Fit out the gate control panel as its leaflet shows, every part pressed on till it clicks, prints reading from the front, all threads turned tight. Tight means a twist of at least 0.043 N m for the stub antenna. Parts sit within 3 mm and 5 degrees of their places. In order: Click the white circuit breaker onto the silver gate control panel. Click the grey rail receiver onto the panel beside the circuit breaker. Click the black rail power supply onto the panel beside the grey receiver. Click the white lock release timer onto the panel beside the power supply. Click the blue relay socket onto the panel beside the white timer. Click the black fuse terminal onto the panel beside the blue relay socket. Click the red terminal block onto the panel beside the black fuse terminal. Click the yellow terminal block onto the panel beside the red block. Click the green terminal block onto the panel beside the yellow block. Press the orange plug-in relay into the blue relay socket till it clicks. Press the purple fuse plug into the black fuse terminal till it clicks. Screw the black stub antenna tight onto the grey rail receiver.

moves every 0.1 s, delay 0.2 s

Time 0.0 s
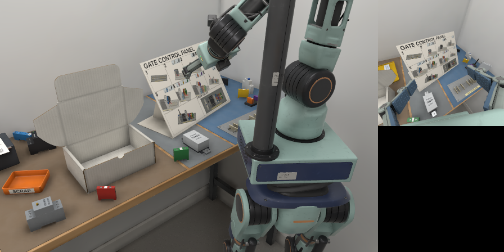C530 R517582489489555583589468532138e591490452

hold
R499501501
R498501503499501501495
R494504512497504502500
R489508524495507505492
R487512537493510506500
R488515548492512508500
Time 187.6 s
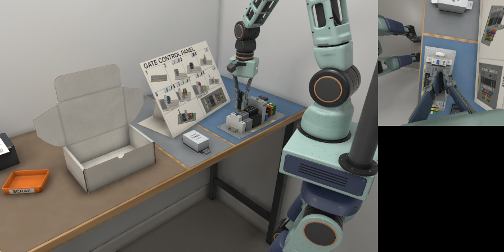C530 R552631522500600500415500553012e578496470

R499500500501518501500
R499500500501520500500
R499500500500532500500
R500500500500545501500e498500499
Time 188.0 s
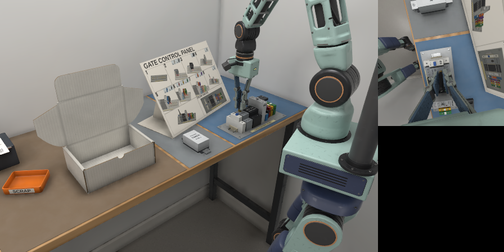C530 R552631522500600500433500574012e578496469

R500500500500551501500
R500500500500550501500
R499500500500539500500
R499500500500526500500
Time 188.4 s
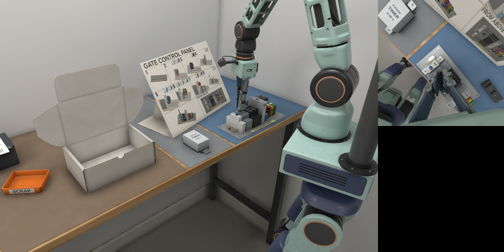C530 R552631523500600500493500600012e576496468

R500500500500519500500
R500500500500517500500
R500500500500517500500
R500500499500516500500
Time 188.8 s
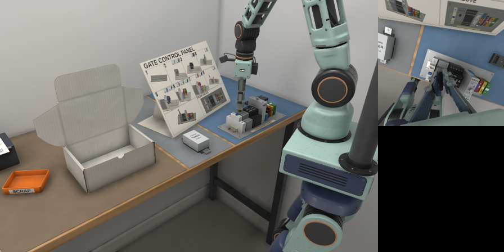C530 R552631523500600500532500595012e574496468

R499500499500510500500
hold
hold
R500500500500496500510
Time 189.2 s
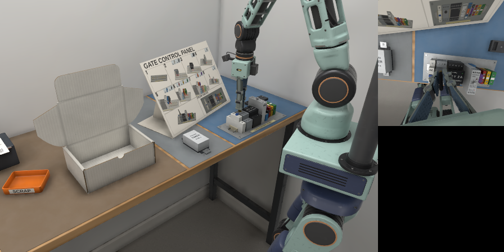C530 R552631523500600500549500587012e573497467

R500500500500490500500
R500500500500473500500
R500500500500457500500
R500500500500449500500
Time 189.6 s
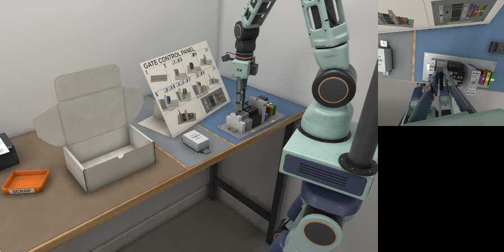C530 R551631523500600500539500592022e574496468

R500499500500447500500
R500499500500448500500
R500500500500448500500
R500501500500448500500
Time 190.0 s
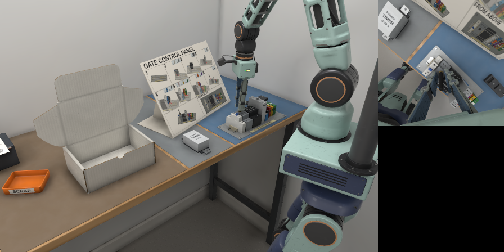C530 R551631523500600500465500594022e577496469

R500500500500447500500
R500500500500448499500
R500500500500448499500
R500500500500448500500
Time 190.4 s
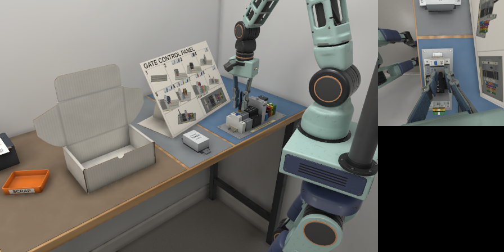C530 R552631523500600500410499543022e580496471

R500500500500448500500
R500500500500448500500
R500500500500448500500
R500500500500448500500
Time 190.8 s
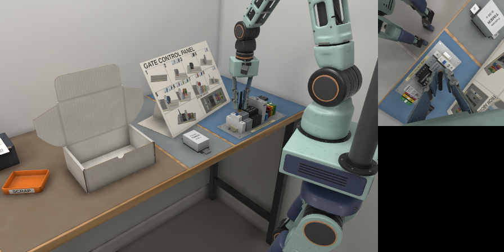C530 R551631522500600500406500466022e582496473

R500500500500448499500
R500500500500447499500
R500500500500448500500
R501500500500447500500
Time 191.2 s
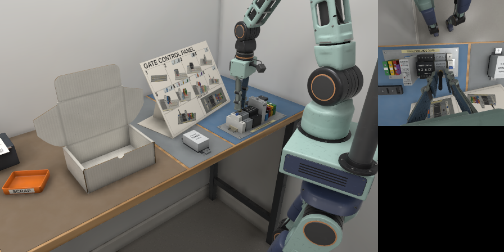C530 R551631523500600500456500410022e585496474

R500500500500448500500
R500500500500448500500
R500500500500448500500
R500500500500448500500
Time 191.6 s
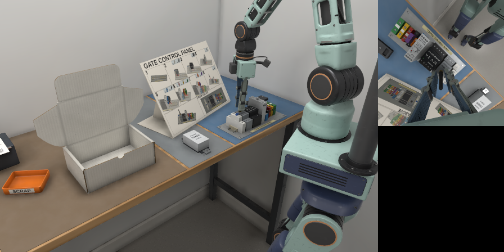C530 R551631523500600500533500406022e587496476

R500500500500448500500
R500500500501447500500
R500500500501447500500
R500500500500448499500
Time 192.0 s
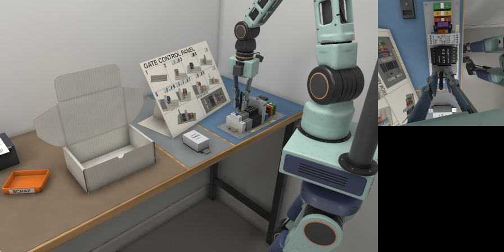C530 R552631523500600500590500456022e590496478

R500500500500451499486
R500500500500466500500
R500500500500483500500
hold
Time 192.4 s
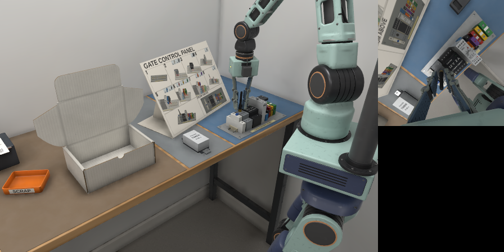C530 R552631523500600500596500527016e592496479

hold
R499500500500522501500
R499500500500544501500
R499500500500553500500
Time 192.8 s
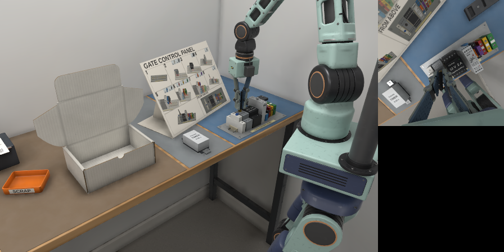C530 R552631523500600500594500533012e592496479

R499500500500553500500
R499500500500553501500
R499500500500554501500
R499500500500555501500
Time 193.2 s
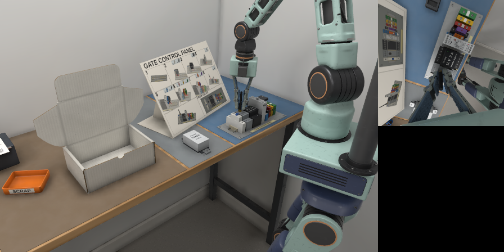C530 R552631523500600500591500457012e589496477

R499500500500553501500
R499500500500554501500
R499500500500554500500
R498500500500554500500
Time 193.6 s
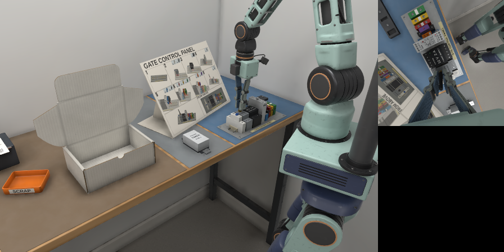C530 R552631523500600500532500405012e586496475

R499500500500553501500
R499500500500553501500
R499500500500554500500
R499500500500553500500
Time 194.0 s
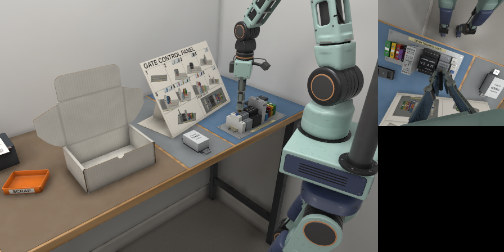C530 R552631523500600500454500411012e584496474

R499500500500554501500
R499500500500553501500
R499500500500550500500
R499500500500538500500
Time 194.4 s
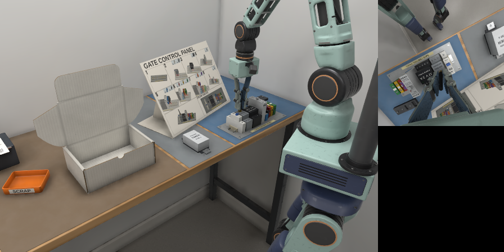C530 R552631522500600500404500472012e581496472

R499500500501525501500
R499500500501519501500
R499500500500517500500
R499500500500517500500
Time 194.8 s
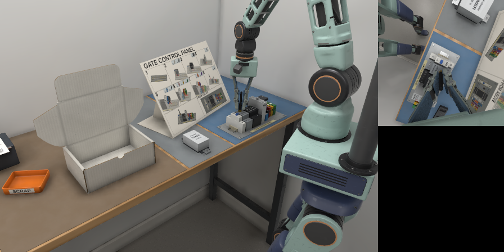C530 R552631522500600500403500523012e580496471

R499500500500520501500
R499500500500532501500
R499500500500545500500
R499500500500552500500e497501498
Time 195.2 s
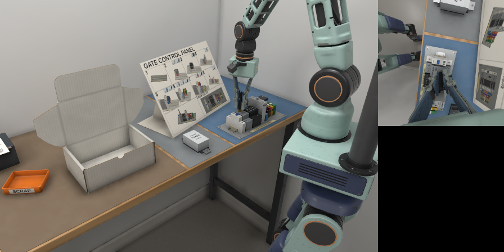C530 R552631522500600500414500551012e578496470

R499500500500552501500
R499500500500539501500
R499500500500525500500
R499500500500519500500
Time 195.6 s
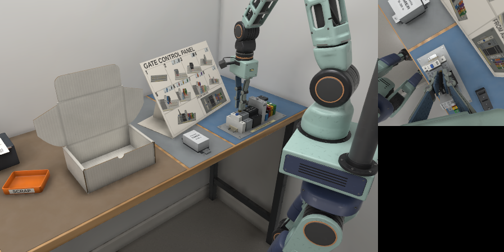C530 R552631523500600500470500595012e577496469

R499500500500517501500
R499500500500517501500
R499500500500520500500
R499500500500532500500
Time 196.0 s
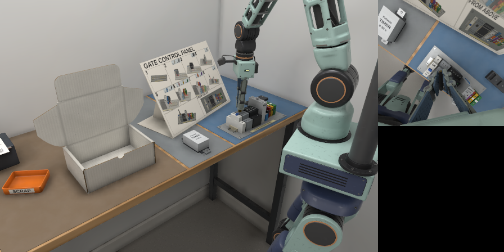C530 R552631523500600500499500600012e576496469

R499500500500542500500
R499500500500530500500
hold
hold
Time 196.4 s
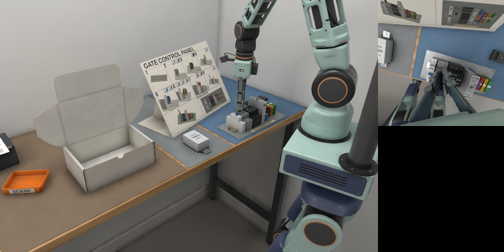C530 R552631523500600500545500589012e573497467

R499500500500500500500
hold
hold
R500500500500500500500
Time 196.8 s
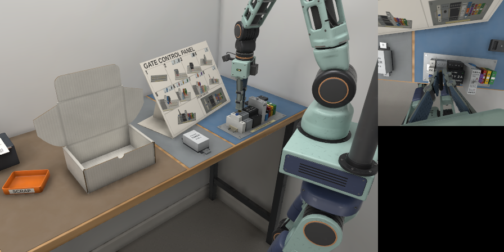C530 R552631523500600500549500587012e573497467

hold
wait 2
R499500500500496500510
R499500499500489500500
R500500499500473500500
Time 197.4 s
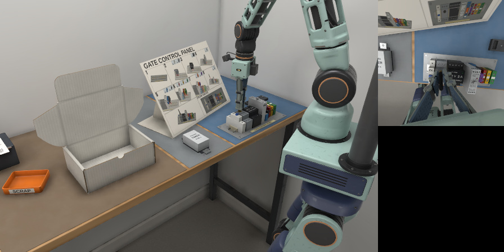C530 R552631523500600500548500588013e573497467

R501500500500458500500
R500500500500450500500
R500500500500448500500
R500500500500448500500
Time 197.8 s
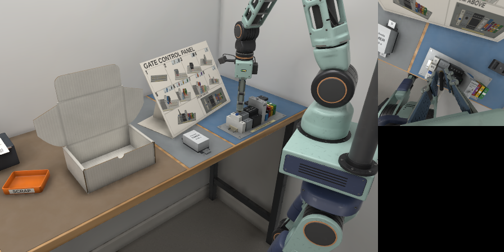C530 R551631523500600500495500600022e576496469

R500500500500448500500
R500500500500449500500
R500500500500448500500
R500500500500448500500
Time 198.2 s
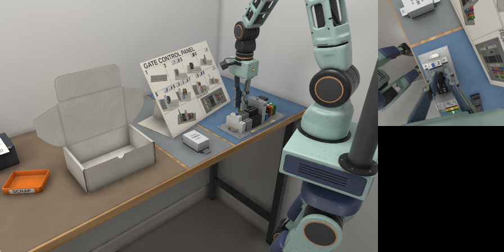C530 R551631522500600500427500568022e579496470

R500500500500449500500
R500500500500448500500
R500500500500448499500
R500500501500448499500
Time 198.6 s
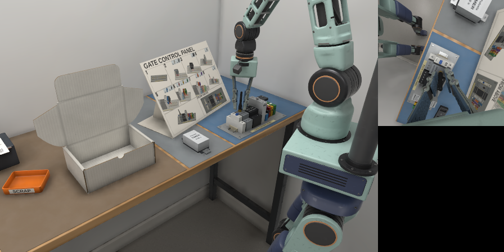C530 R551631522499600500400499498022e581496472

R500500500500448500500
R501500500500449500500
R500500500500448500500
R500500500500448500500
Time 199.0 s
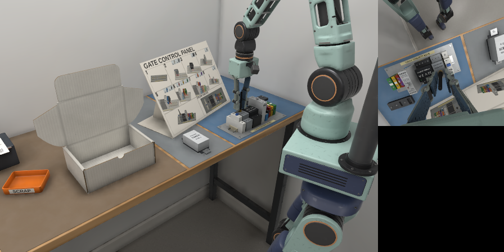C530 R552631522500600500430500429022e583496473

R500500500500448500500
R500500500500449500500
R500500500500449499500
R500500500500449499500
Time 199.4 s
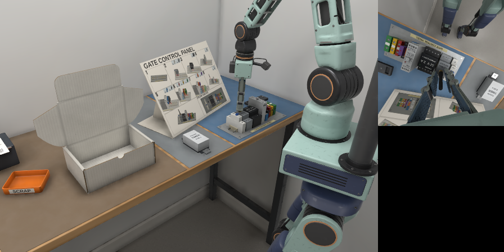C530 R551631522499600500500500400022e586496475

R500500500500448500500
R500500500500448500500
R500500500500449500500
R500500500500448500500
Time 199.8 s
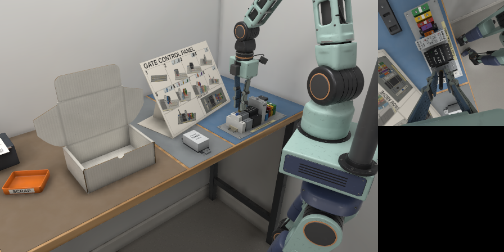C530 R552631522500600500569500428022e588496477

R500500500500452500487
R500500500500466500500
R500500500500483500500
hold
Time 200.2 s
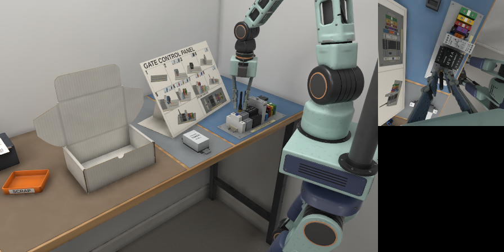C530 R552631522500600500599500486015e590496478

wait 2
R499500501500500500497
R499500501500500500497
R499500501501500500497
R499500501501500501504
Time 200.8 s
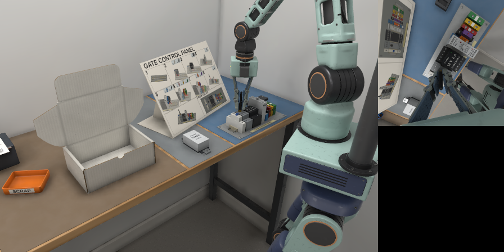C530 R552631522500600500600500491012e590496479

hold
R499500501500500500500
hold
hold
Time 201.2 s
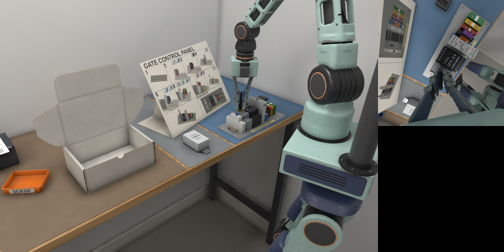C530 R552631522500600500600500491011e590496478

R499500501500522501500
R499500501500544501500
R499500500500553500500
R499500500500553500500
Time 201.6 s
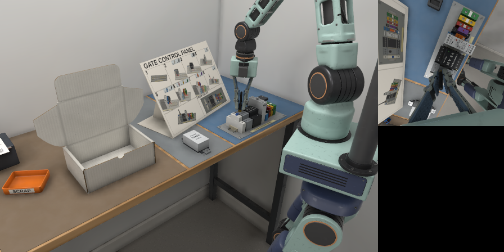C530 R552631522500600500592500461011e589496478

R499500500500553501500
R499500500500554501500
R499500500500554500500
R499500500500552500500
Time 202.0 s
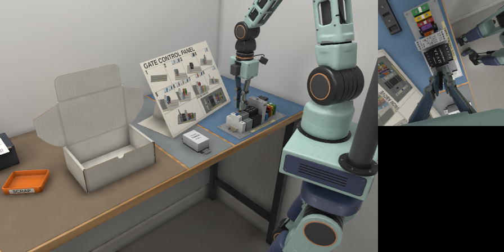C530 R552631522500600500536500407011e587496476

R499500500500553500500
R499500500500553500500
R499500500500553501500
R499500500500552501500
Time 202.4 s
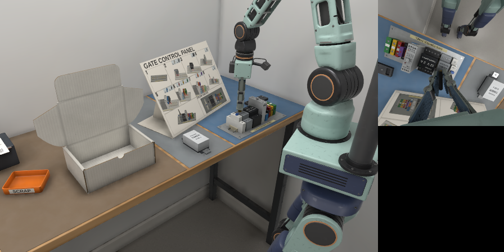C530 R552631523500600500460500409011e584496474

R499500500500552500500
R499500500500551500500
R499500499500539501500
R499500499500526501500
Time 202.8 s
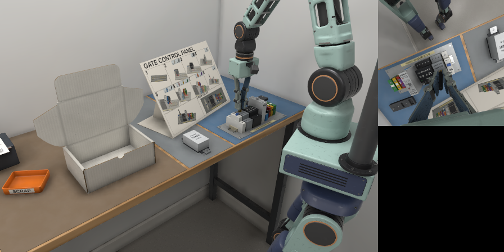C530 R552632523500600500407500462011e582496473

R499500499500519500500
R499500499500517500500
R499500499500517501500
R499500499500520501500
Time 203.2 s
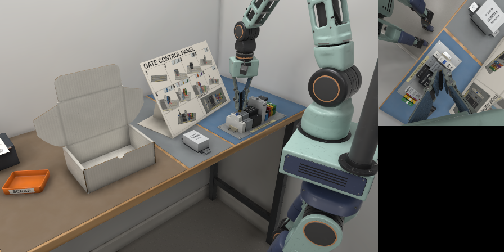C530 R552632523500600500400500495011e581496472

R499500499500531501500
R499500499500542501500
R499500499500536500500
R500500500500484500500
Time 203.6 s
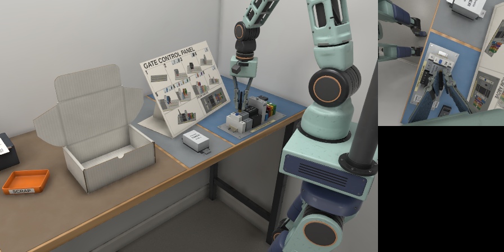C530 R552632523500600500408500540011e579496471

hold
hold
hold
hold
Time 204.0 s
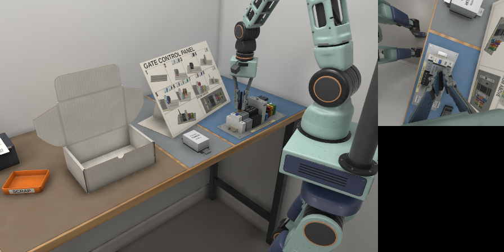C530 R552632523500600500404500527012e580496471

R500500500500508500500
R500500500500516500500
R500500500500519500500
R500500500500519500500
R500500500500520500500
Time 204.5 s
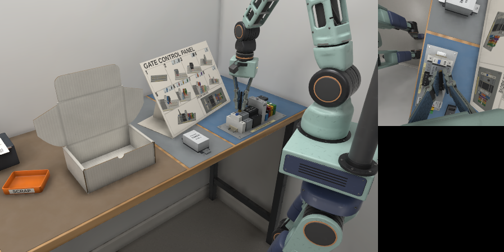C530 R552632523500600500409500541012e579496471

R500500500500520500500
R500500500500518500500
R500500500500516500500
R500500500500510500500
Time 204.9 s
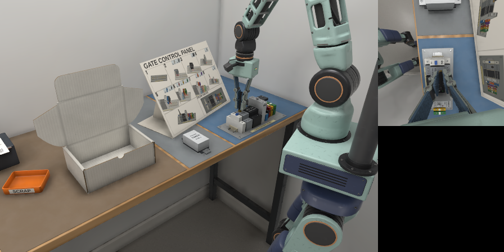C530 R552632523500600500424500565012e578496470

hold
hold
R500500500500500500518
hold
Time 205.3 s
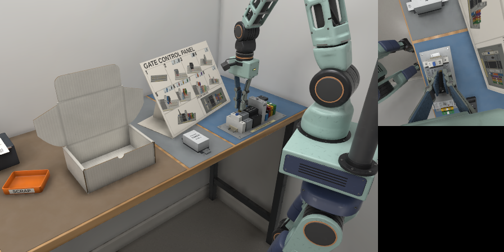C530 R552632523500600500432500574012e577496470

hold
hold
hold
R500499500
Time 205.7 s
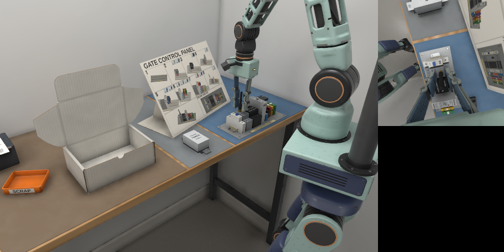C530 R552632523500600500432500574030e577496470

R500498500500500500510
R500493500
R500487500500500500524
R500478500
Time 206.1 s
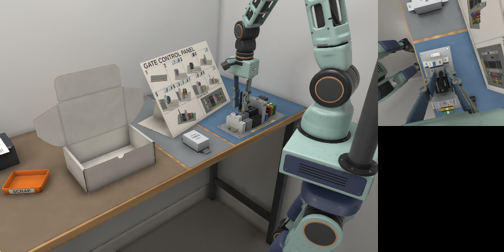C530 R552630523500600500432500574040e578496469

R500470500500501500521
R501464499
R501461500500500500508
R500460500
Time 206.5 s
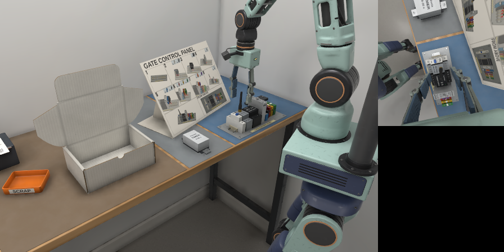C530 R552618523500600500433500574067e586493463

R500463500
R500468500
R500475500
R500485500
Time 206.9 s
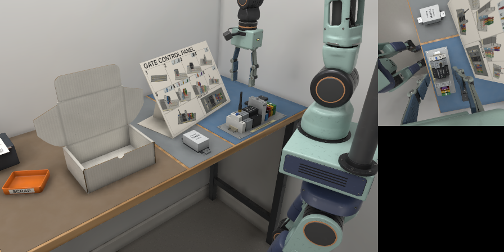C530 R552602522500600500433500574070e594491457

R500494500
hold
hold
hold
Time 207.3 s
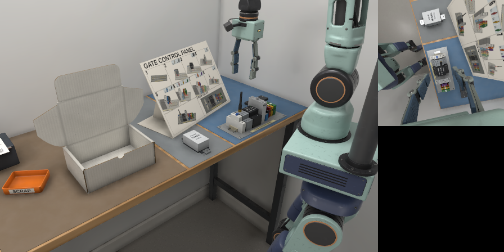C530 R552598523500600500433500574070e596491456

R500500500
hold
hold
hold
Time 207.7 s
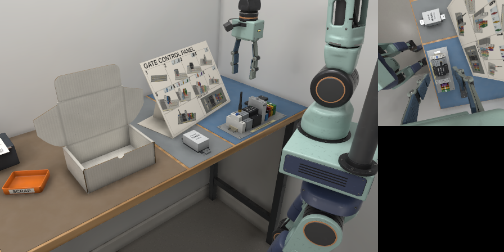C530 R552598523500600500433500574070e596491456

hold
hold
hold
